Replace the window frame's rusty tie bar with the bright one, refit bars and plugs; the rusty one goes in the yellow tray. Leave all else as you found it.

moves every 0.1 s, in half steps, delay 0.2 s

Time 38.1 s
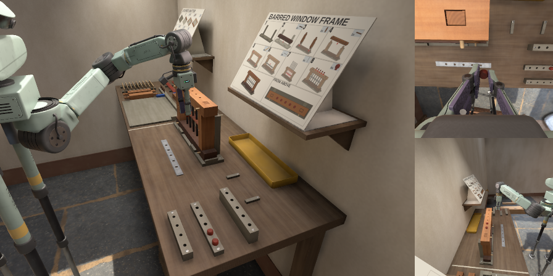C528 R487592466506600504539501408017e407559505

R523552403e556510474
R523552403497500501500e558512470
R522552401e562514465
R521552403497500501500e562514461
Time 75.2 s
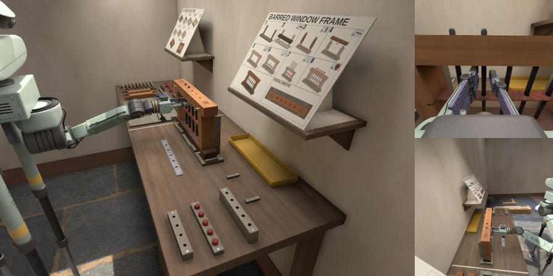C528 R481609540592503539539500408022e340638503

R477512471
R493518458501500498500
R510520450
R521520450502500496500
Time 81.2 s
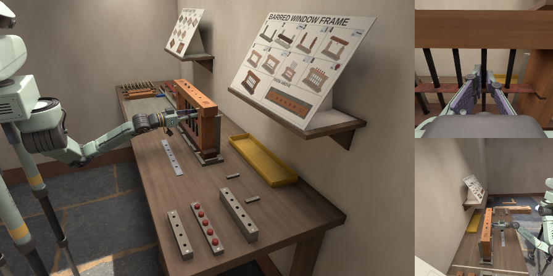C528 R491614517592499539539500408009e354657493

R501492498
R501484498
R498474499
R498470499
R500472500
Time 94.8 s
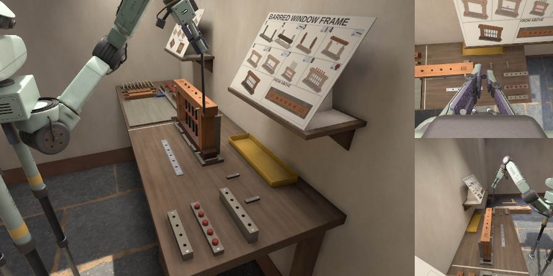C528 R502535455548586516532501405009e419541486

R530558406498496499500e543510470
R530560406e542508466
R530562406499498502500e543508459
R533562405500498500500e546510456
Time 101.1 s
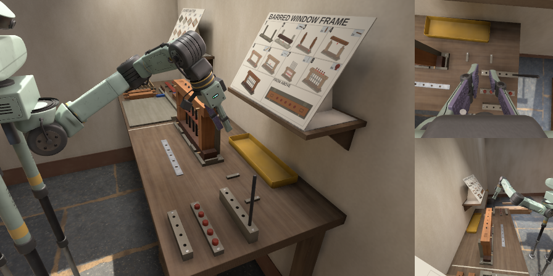C528 R516580425539590520545500411022e436555480

R456478607497494507500e443504559
R458480608497496507500e443506554
R463486610496496509500e444510551
R466492614495498511500e449514546
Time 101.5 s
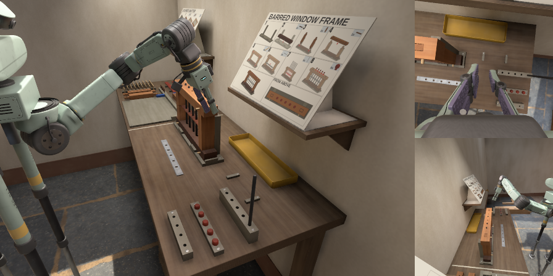C528 R506575447535592519549499413022e423556493

R470500615495500511500e455520542
R476506616495502513500e459520535
R481512613494504515500e470520526
R486516613493506517500e473510519
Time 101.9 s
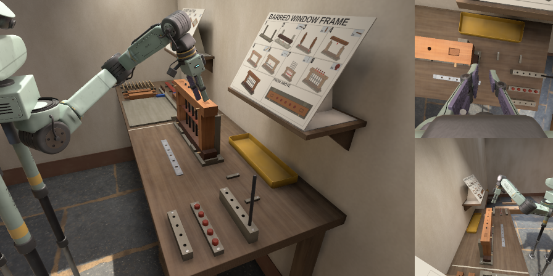C528 R499574470529595516549500413022e413560502

R487520616493506517500e470496514
R487518616493506517500e477494508
R486518613494506515500e496502505
R487518609494506515500e506508500
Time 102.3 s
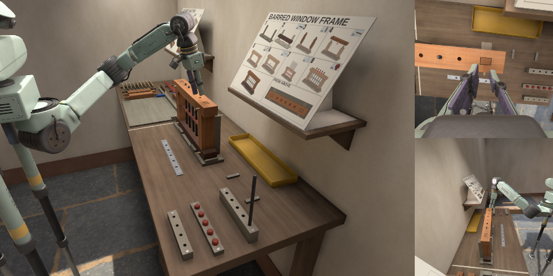C528 R496577494518598509545500411022e408561506

R490516593495504513500e512506496
R492512570496504509500e513502495
R497506540500502506500
hold
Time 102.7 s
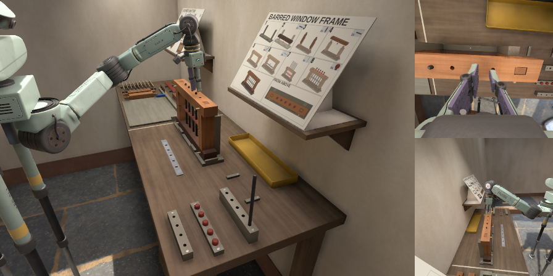C528 R494580515508600503542499409022e410562505

hold
hold
R500500500
R500504500500500500500
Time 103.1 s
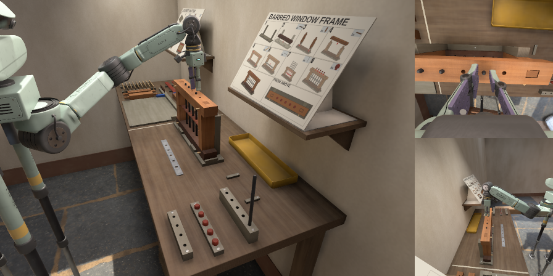C528 R493581518506600503541500409022e410562505

R502512501499500502500
R502518501498500506500
R502522501497500507500
R502520501498500506500
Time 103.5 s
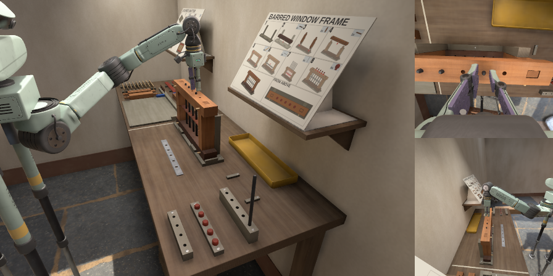C528 R494582518505600503541500409022e411563505

R502512501498500504500
hold
R500500500
R500500500500500500478
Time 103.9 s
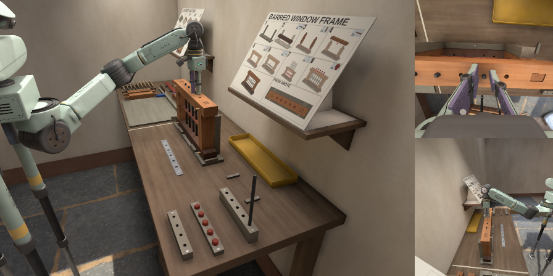C528 R494586518502600501541500409022e413564505

hold
hold
hold
hold
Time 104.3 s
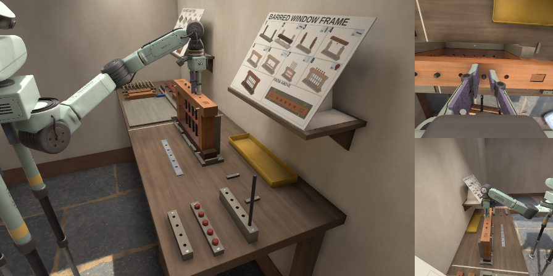C528 R494586518501600501541500409013e413564505

hold
hold
hold
hold
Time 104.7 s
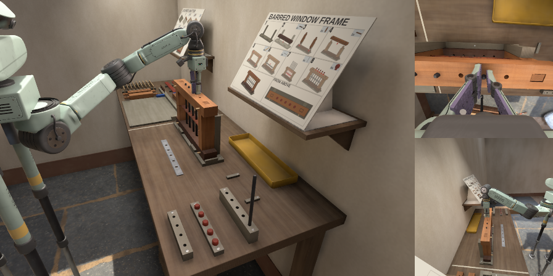C528 R494586518501600501541500409009e413564505

hold
R500496500501500498500
R500492500
R498486499502500496500
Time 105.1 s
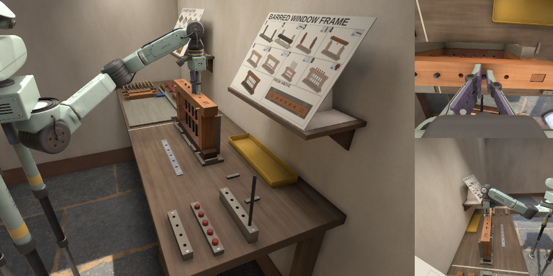C528 R494586518502600501541500409009e413564505

R498478499502500494500
R498466499505500489500
R498454499506500485500
R498442499508500482500e469476502
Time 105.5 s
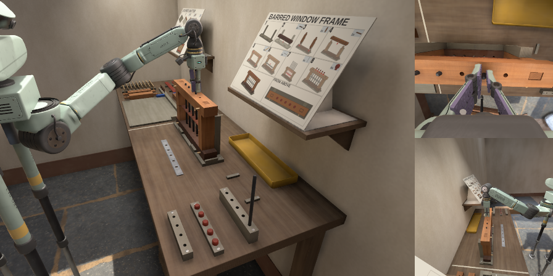C528 R494582518505600502541500409009e411562505

R498436499508500480500e467472501
R498434499509500478500e467474501
R496434498511500479500e470476500
R496430498510500480500e474474496
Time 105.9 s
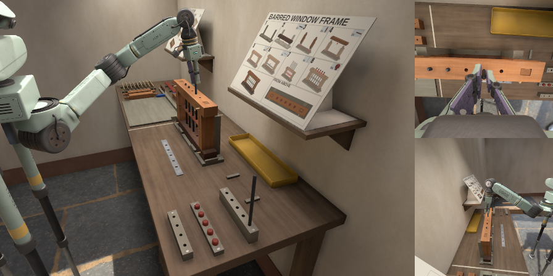C528 R493571518518598508541500409009e405557505

R496426498508500480500e479472493
R498420499508500480500e480472490
R496420498508500480500e483470489
R499416497508500482500e487468484
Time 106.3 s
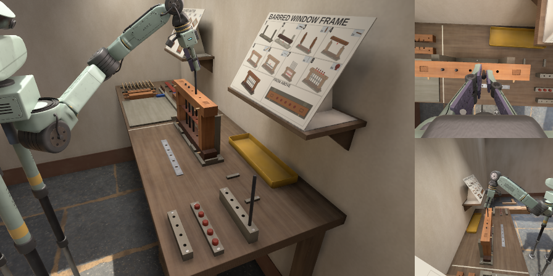C528 R493556518532594514541500409009e400552504

R498418499509500484500e493466480
R498420499507500488500e504464474
R499422497504500491500e516466467
R502440486502500494500e522476472
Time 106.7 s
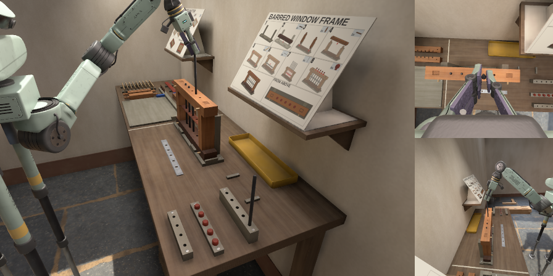C528 R492539518543588519541500409009e399544500

R505464467501502498500e522490483
R509484437503504499500
R511498410500506500500
R513502391500506500500
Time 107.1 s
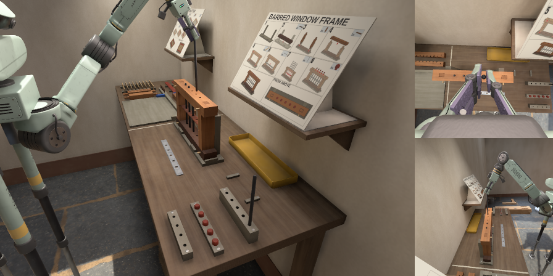C528 R493528513546587520540500408009e403541496

R515504385500506500500
R517504381500508500500
R516504383499508502500
R516506383499506502500
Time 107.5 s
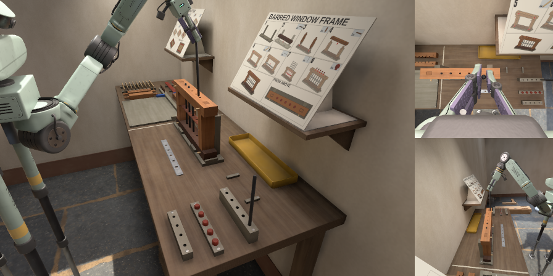C528 R496529491547586519536500407009e407542494

R517512381500506500500
R519524387
R522536394
R525550398
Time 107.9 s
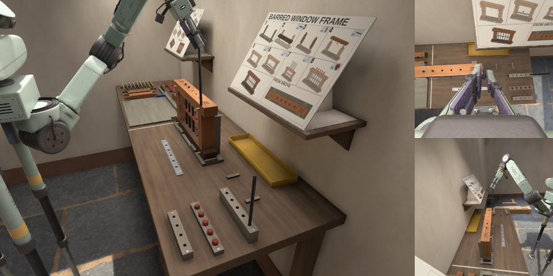C528 R499531466548586517532501405009e415541488

R527558403e540512477
R527562409498498499500e535510478
R527566407
R527568407499498502500
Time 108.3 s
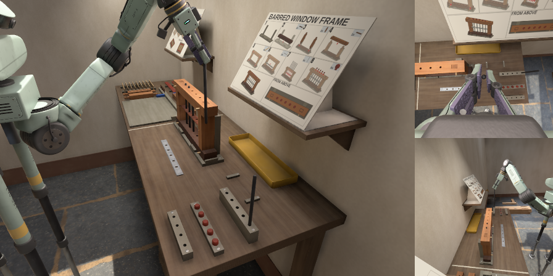C528 R504541446548586517532501405009e423543484

R527566409499496502500
R527566409e545512458
R527566409500498500500e542510457
R527566407500498500500e544514451
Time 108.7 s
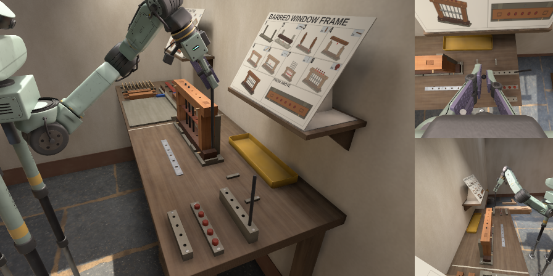C528 R510556426547587518535500406009e433546476

R527566409498498499500e546518447
R529568408498496499500e546520441
R532568412e546522437
R545564428500498500500e542526440
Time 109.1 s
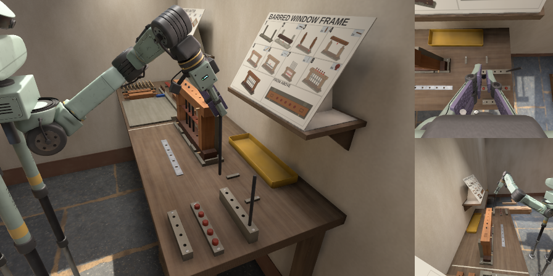C528 R516570407546587519537500407009e442550465

R559562446e538532444
R559546472
R550532490
R530512500499500497500
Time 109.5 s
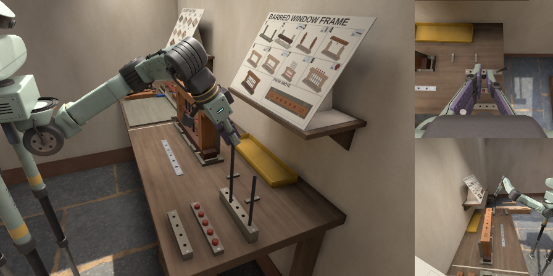C528 R526583393545587520539501408009e450555453

hold
hold
hold
hold
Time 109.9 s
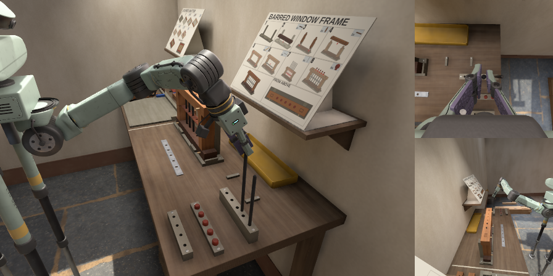C528 R531586393546586519539500408009e452557452

hold
R499498502
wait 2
R500498500
hold
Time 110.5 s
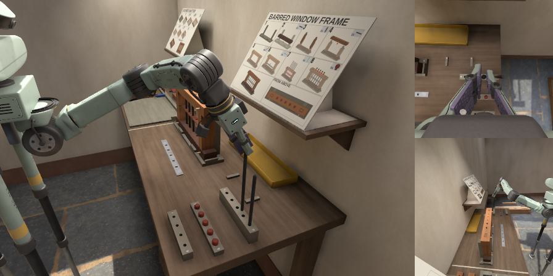C528 R531586393546586519539500408009e452557452

hold
R502500496
R502502490
R503504488
R503504488
R502502490
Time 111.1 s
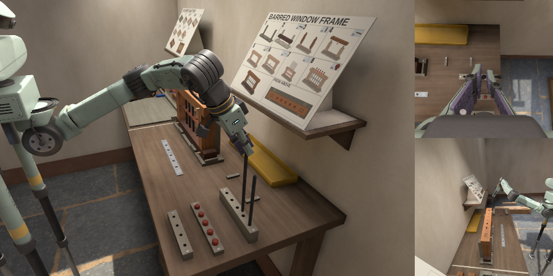C528 R531586392546586519539500408009e452557450

R502502490
R500504494
R499506497
R500508500
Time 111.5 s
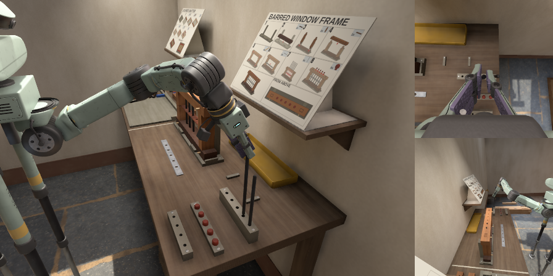C528 R532587390546586519539500408009e453558449

R500510500
R500512500
R500510500
hold
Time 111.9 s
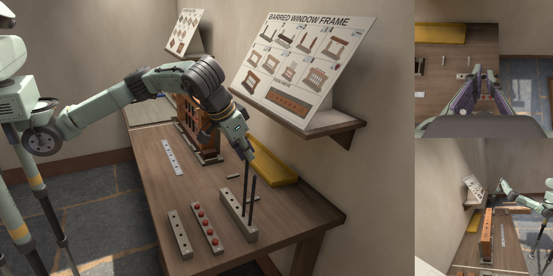C528 R532589390546586519539500408009e453559449

hold
hold
R500510500
R500522500e500504506
R500532500
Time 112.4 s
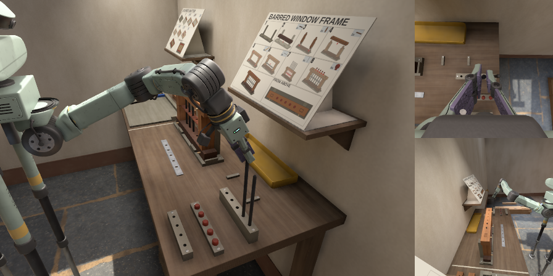C528 R532590390546586519539500408009e453560450

R499530502
R499524502
R500516500500500500513
hold
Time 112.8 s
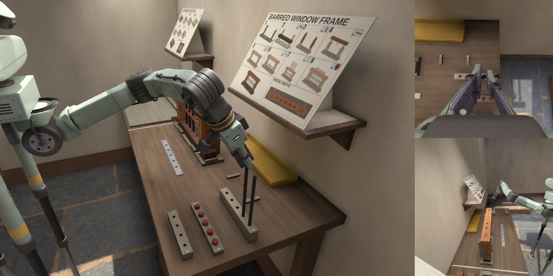C528 R532596390547586519539500408009e454562451

hold
hold
hold
hold
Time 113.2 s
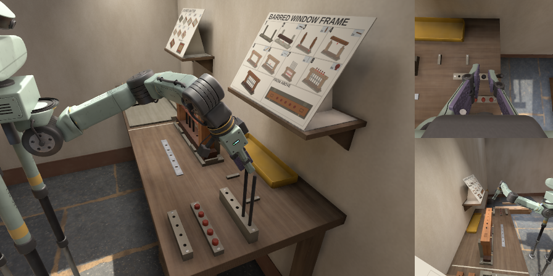C528 R532597390547586519539500408022e454562451

R499498502
R498480504
R496460509
R486452529499498502500e484474517
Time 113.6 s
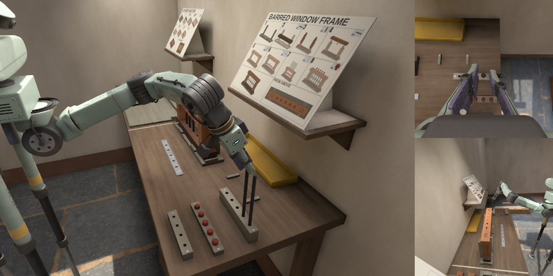C528 R532597390546586519539500408022e454562451

R474458557498496504500e475474544
R463464584498496506500e467480571
R457470599498494506500e459486583
R453472608498494506500e453488587
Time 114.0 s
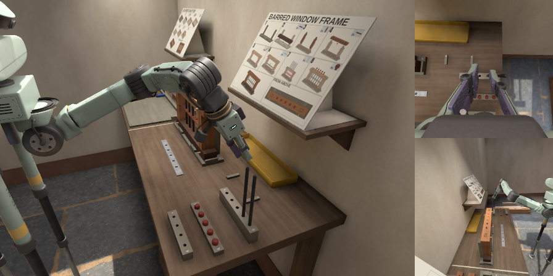C528 R528588398545587520540500408022e449557459

R454474606498494506500e449492581
R453472608497494507500e446494577
R453472608497494507500e444496572
R451472608499494508500e444498568
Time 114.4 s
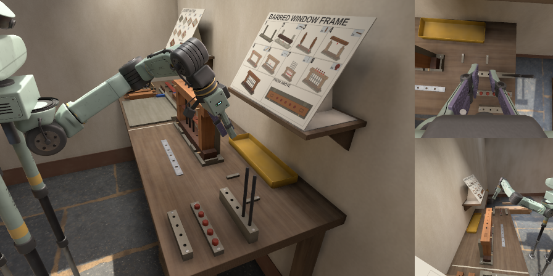C528 R519582419541589519544499410022e438555477

R454474606500492506500e442500562
R453476608497494507500e441502560
R454478611497494507500e440506555
R459482611496496509500e443508550
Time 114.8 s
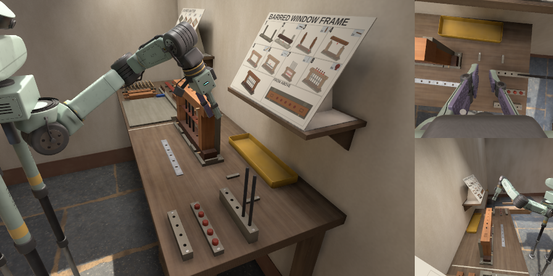C528 R509576441537591520548500412022e426555491

R464488613496496509500e445510544
R467496616495496511500
R472504616495498513500
R476510616495500513500
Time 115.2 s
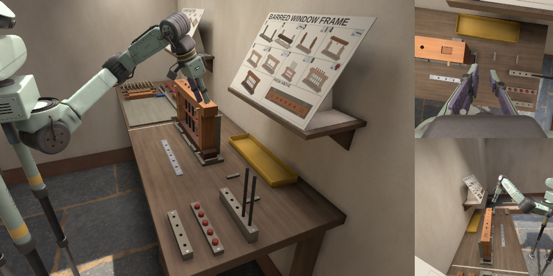C528 R500573464531593517550499413022e414558501

R480514615495500513500e468518526
R480516617494502515500e463498517
R480516615492502514500e463488511
R482514616493500512500e475496507
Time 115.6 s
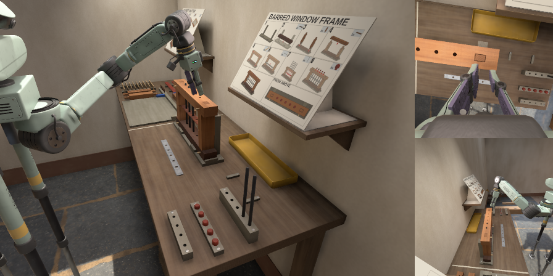C528 R496575489522597513550500413022e407561506

R482516616495500513500e494504504
R482518618495502513500e504508502
R483516610495502513500e510506496
R485512589496500509500
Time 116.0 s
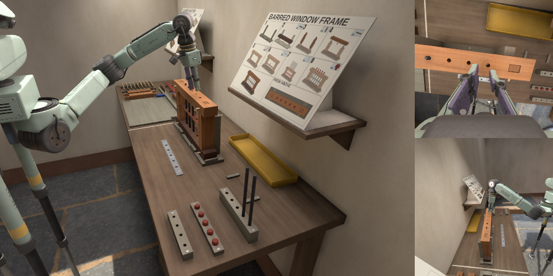C528 R492579513513599507549500413022e405561507

R490508561499500508500
R495506533500500504500
hold
hold
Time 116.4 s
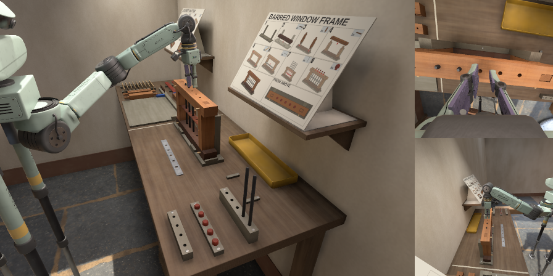C528 R489581529506600503548500412022e408562506

hold
hold
R494498498505502493500
R485498494508502486500
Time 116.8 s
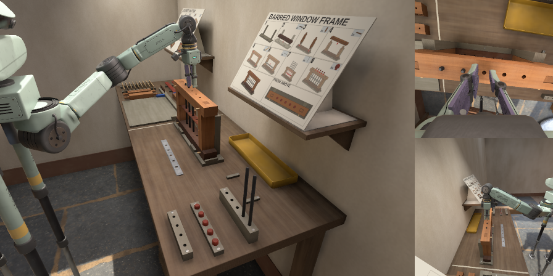C528 R489581530506600503548500412022e408562506

R470498488510502476500
R463496485512504470500e395522539
R459494483516506467500e389526534
R457494482516506466500e391534528
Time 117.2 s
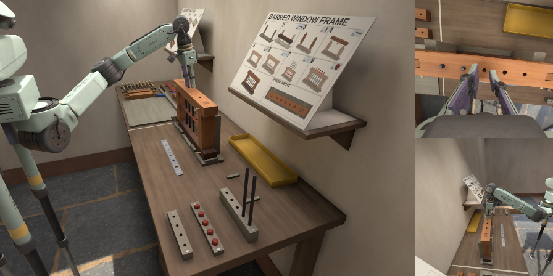C528 R485581528518598509547500412022e392565513

R457496482515506465500e396542522
R457496482515506465500e401548515
R458496481515506465500e403552510
R460498481514506467500
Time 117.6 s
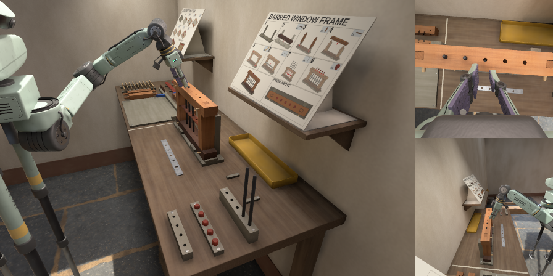C528 R476580525542589520543500410022e370573517

R467506486514506467500
R474518489516504466500
R485532494516502466500
R494546498515502465500
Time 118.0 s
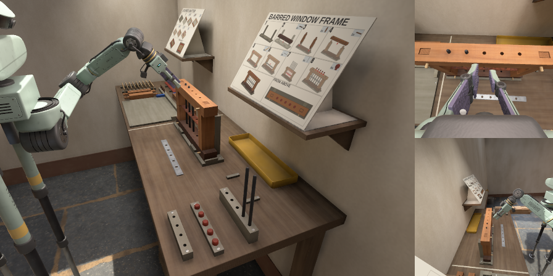C528 R468580521563573527540500408022e354587518

R504556502512502466500e451612482
R506560502515500465500
R506560502515500465500
R506562502515500465500
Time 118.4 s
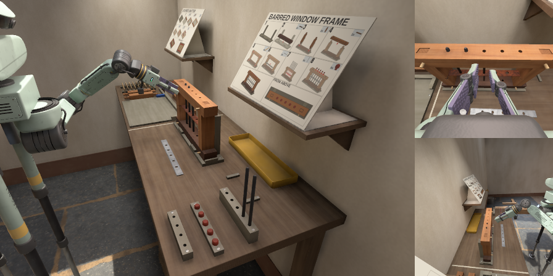C528 R468590521579552533539500408022e343610514

R507562503515500465500
R508562501515500465500e482646419
R506560502515500465500e487636406
R507556503514500467500
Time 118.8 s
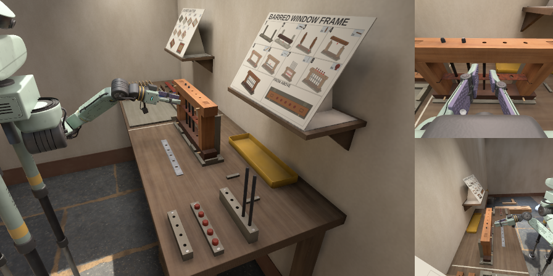C528 R469602521589526538539500408022e339639501

R522546509511500472500
R537532515508500482500
R544520518504500491500
R543508516502500496500
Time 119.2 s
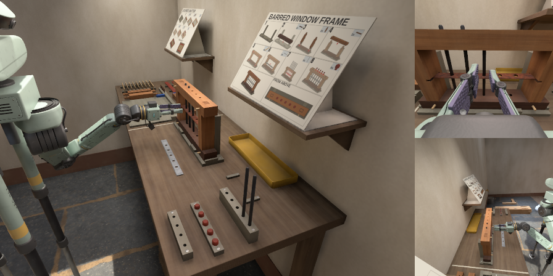C528 R472613523592503539539500408022e341660486

R526502511
hold
R499500502
hold
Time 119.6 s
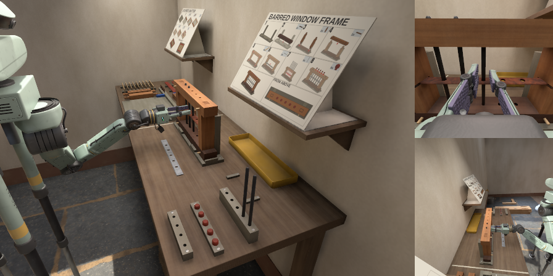C528 R480614526592500539539500408022e347661487

R504500502
R513500505
R524500510
R531500513
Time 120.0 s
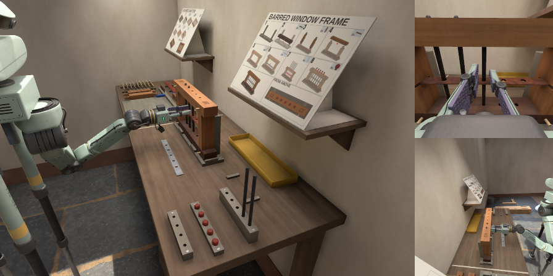C528 R480614526592500539539500408022e348661488

R530500512
R518500508
hold
hold
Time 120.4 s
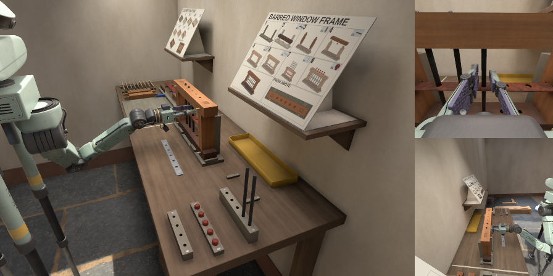C528 R486614528592500539539500408022e353660491

R498500499500500500478
hold
hold
hold
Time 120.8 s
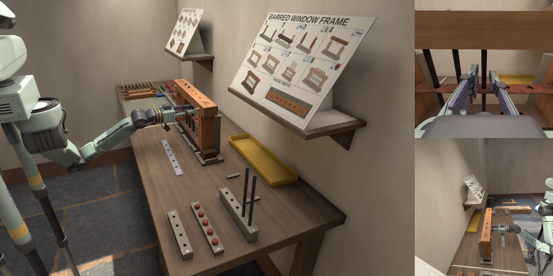C528 R486614528592500539539500408019e353660490

hold
hold
hold
hold
